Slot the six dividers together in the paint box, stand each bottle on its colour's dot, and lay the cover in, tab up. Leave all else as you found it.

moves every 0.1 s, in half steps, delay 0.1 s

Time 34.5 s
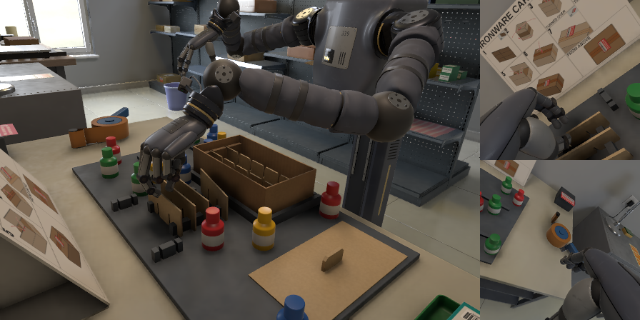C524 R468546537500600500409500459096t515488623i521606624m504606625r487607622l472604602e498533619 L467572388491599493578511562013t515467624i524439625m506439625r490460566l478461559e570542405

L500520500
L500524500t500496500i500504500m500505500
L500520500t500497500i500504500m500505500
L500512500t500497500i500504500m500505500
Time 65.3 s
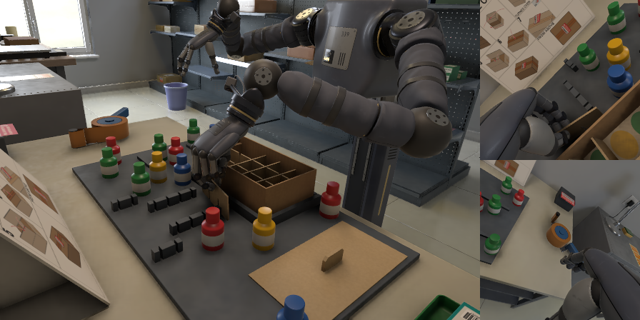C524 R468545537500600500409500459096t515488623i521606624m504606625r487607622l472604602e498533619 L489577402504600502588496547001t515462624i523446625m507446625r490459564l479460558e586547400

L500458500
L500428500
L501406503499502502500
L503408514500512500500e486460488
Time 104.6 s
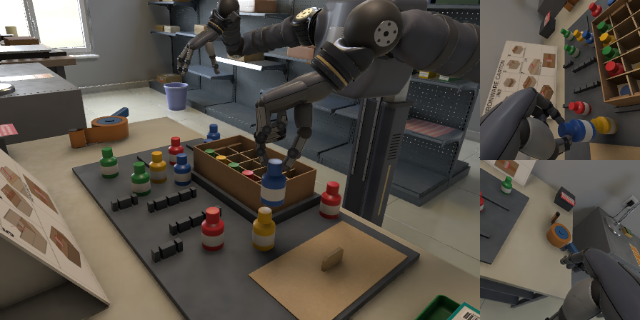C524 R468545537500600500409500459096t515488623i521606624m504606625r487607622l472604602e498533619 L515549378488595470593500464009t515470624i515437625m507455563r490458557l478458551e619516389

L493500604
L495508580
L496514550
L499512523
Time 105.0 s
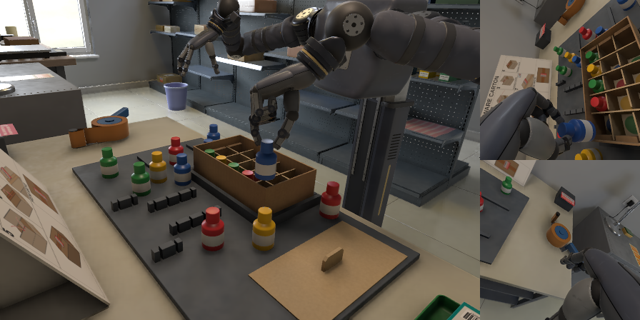C524 R468545537500600500409500459096t515488623i521606624m504606625r487607622l472604602e498533619 L514551394488595470593500464009t515470624i515437625m507455562r490458556l478458551e618517389

L500506507
hold
hold
L500512500
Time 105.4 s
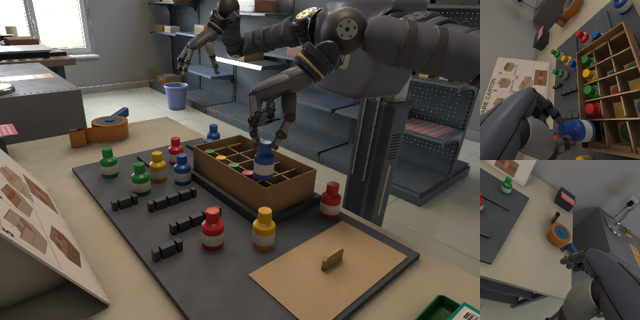C524 R468545537500600500409500459096t515488623i521606624m504606625r487607622l472604602e498533619 L513552396488595470593500463009t515470624i515437625m507455562r490458556l478458551e618517389

L501530498
L501552498
L501568498e506508502
L500572500e502506501
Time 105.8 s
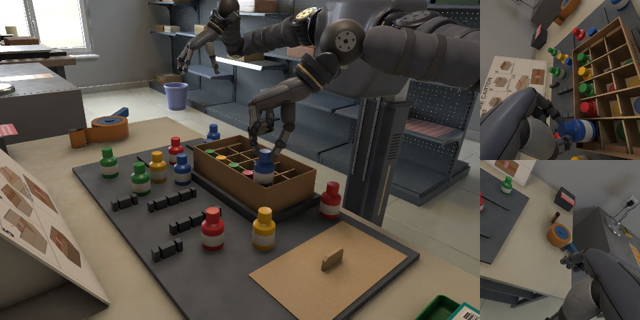C524 R468545537500600500409500459096t515488623i521606624m504606625r487607622l472604602e498533619 L513560396488595470593500463009t515470624i515437625m507455562r490458556l478458551e619519389

L500564500
L500544500
L500526500
hold
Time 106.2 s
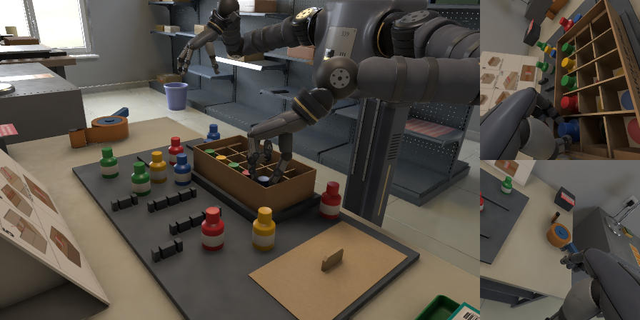C524 R468545537500600500409500459096t515488623i521606624m504606625r487607622l472604602e498533619 L513572395488595470593500463009t515470624i515437625m507455562r490458556l478458551e619520389

L501502503
hold
hold
hold
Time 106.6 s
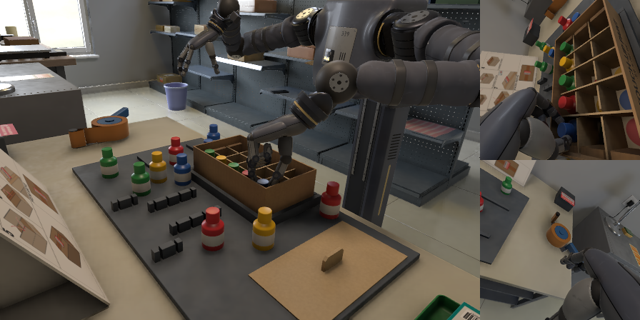C524 R468545537500600500409500459096t515488623i521606624m504606625r487607622l472604602e498533619 L513572396488595470593500463010t514471624i515436625m507455562r490458556l478458551e619520389

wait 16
Lt501495499i501505499
L500500500t499500500i500501500
Lt500502500i500499500
L500496500t500503500i500497500
L499478502t500503500i500496500
L493460510500498500500t500506500i500494500m500501503r500501502l500501501
L476460539506488499500m500501507r500503503l501503503
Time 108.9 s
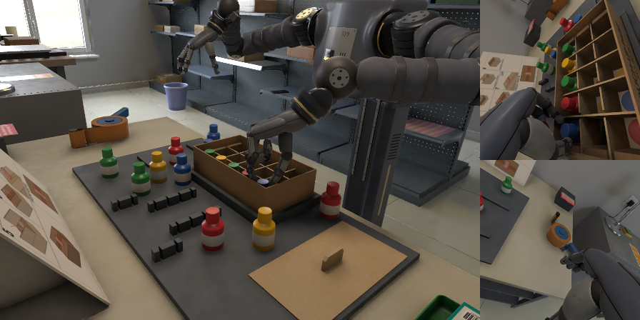C524 R469545537500600500409500459096t515488623i521606624m504606625r487607622l472604602e498533619 L512567397489595470594500465018t514476624i515430625m507456564r490459557l478459552e619520389

L457470572514480497500i500497500m500502507r500501506l500502505
L443484592517476497500t501502500i500498500m500500506r500501504l500501503
L443494597516474498500m500500505r500500503l500500502
L443498597517472499500r500500502l501500502
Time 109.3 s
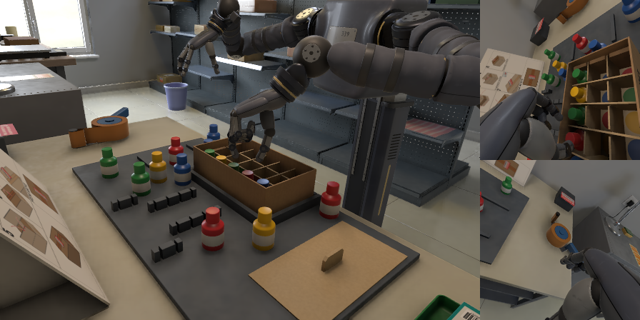C524 R468546537500600500409500459096t515488623i521606624m504606625r487607622l472604602e498533619 L501564417495598480598502482021t515478624i515428625m507457573r490460562l478461556e603524389

L445500598517472499500r500500502e401520518
L442500598518472498500r500500502l501500502
L442500598518472498500r500500502l500500502
L443500597518474498500m500500501r500500502
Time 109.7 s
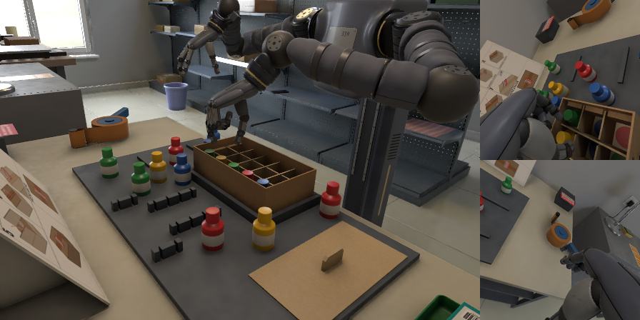C524 R468546537500600500409500459096t515488623i521606624m504606625r487607622l472604602e498533619 L489564438499600493600501503021t515479624i515428625m507457574r490460565l479461558e582529395

L447504590516476498500l500500501
L464518565510482499500
L481530536507490500500
L494524513
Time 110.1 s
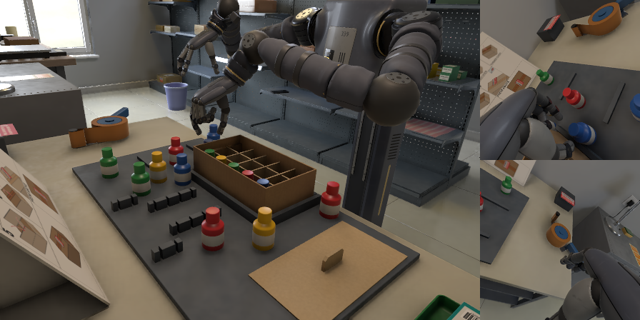C524 R468546537500600500409500459096t515488623i521606624m504606625r487607622l472604602e498533619 L482567450500600500599500514021t515479624i515428625m507457574r490460566l479461559e568534402

L499508502502498501500
L500500500
hold
Lt500496500i500503500
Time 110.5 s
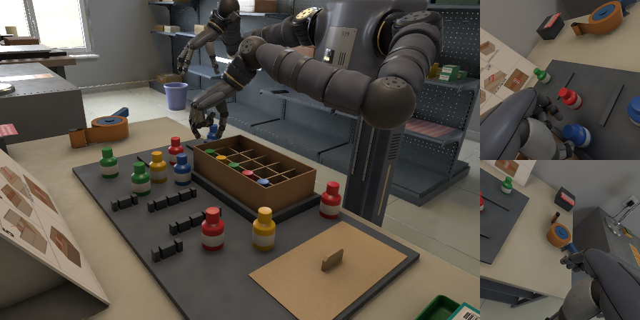C524 R468545537500600500409500459096t515488623i521606624m504606625r487607622l472604602e498533619 L482569451500600500599500515021t515479624i515428625m507457574r490460566l479461559e568535403

L501508498t500489500i500511500
L501518498t500497500i500503500m500500499
L501522498t500499500i500501500m500499500
L500518500t500497500i500504500
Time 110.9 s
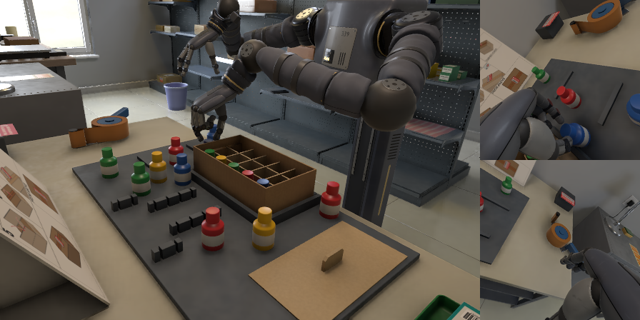C524 R468545537500600500409500459096t515488623i521606624m504606625r487607622l472604602e498533619 L482572450500600500599500515013t515473624i515433625m507457574r490460566l479461559e569536403

L500510500t500496500i500504500
Lt500496500i500505500
Lt500497499i500503499
L500498500t500493498i501507498m500500497r500499498l500499498
L500482500t501489497i502511497r500500497l501500497
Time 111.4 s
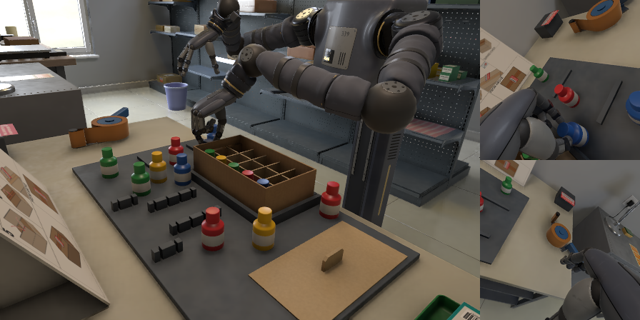C524 R468545537500600500409500459096t515488623i521606624m504606625r487607622l472604602e498533619 L482573451500600500599500515009t515470624i515436625m507456574r490460565l479461559e569537403

L500460500i502510497m500500497r500500497l501499497
L500428500t501489497i502511497m500500497r500500497l501499498e486462496
L501406498m500500497r500500497l500500498e486450493
L512400489i501511497m500500497r500500497l500500498
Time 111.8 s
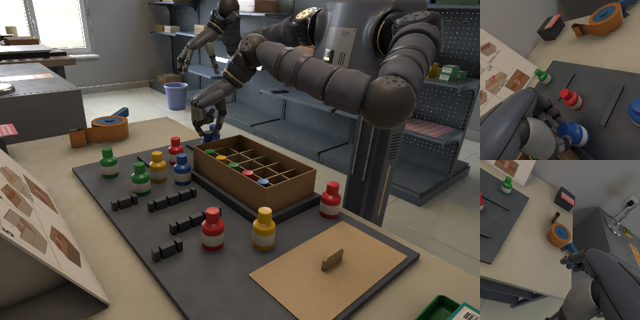C524 R468545537500600500409500459096t515488623i521606624m504606625r487607622l472604602e498533619 L482559450500600500599500515008t515470624i516437625m507456569r490460561l479460555e567530402

L527412474
L547448452t501489497m500500497r500499497l500499498
L558486438
L545516451m500500497r500499498l500499498
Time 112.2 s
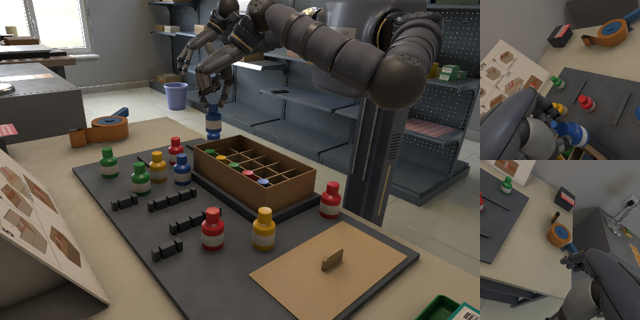C524 R468546537500600500409500459096t515488623i521606624m504606625r487607622l472604602e498533619 L489547443500600500599500515008t515470624i515437625m507456566r490459558l479459553e575525396

L524528475
L506524494498500499500m500499498r499499499l500499499
hold
hold
